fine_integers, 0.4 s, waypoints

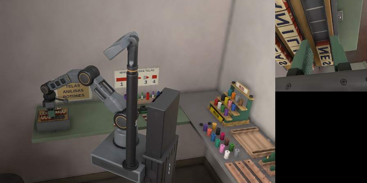R 597 31 118, -1 0 -100, -64 77 1, 33. Base. Camera -564 1139 1095, 39 -79 -47, -89 -45 3
59660,3129,11777,10748,-29466,-103,3306,0,0,0

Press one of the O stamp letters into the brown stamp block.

47773,-7161,12339,4604,-31018,-162,3306,1,-3,0
